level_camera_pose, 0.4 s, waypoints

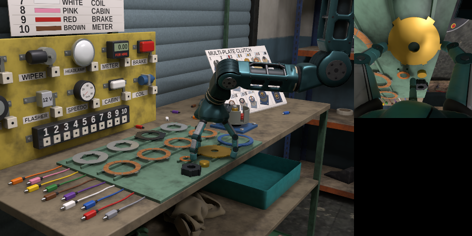R 95 388 1065, -7 99 -8, 39 -5 -92, 125, tips 0 -67 153, 62 36 152, -64 37 152. Base. Camera 414, 0 26 97, 100 -1 0
R524597516493599492539495408125t500500500i500500500m500500500 B500500500

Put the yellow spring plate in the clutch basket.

R524594516493599492539495408111t500509501i490495501m500500501 B501500500
